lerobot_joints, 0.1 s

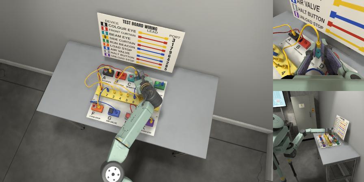R joints -74 106 92 84 123 64 -68, 855 437 980, 56 58 -59, 72 -69 0, 13. Torso joints 602. Base. Camera 427 237 2020, 31 15 -94, 42 -91 -1
{"j1.pos": -73.6, "j2.pos": 105.7, "j3.pos": 91.7, "j4.pos": 83.9, "j5.pos": 122.7, "j6.pos": 63.5, "j7.pos": -68.4, "grip.pos": 11, "t1.pos": 601.6, "forward.pos": 0.0, "left.pos": 0.0, "turn_left.pos": 0.0}

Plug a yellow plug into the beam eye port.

{"j1.pos": -73.7, "j2.pos": 103.9, "j3.pos": 93.3, "j4.pos": 84.8, "j5.pos": 125.5, "j6.pos": 62.6, "j7.pos": -70.3, "grip.pos": 6, "t1.pos": 601.6, "forward.pos": -0.1, "left.pos": 0.1, "turn_left.pos": 0.0}
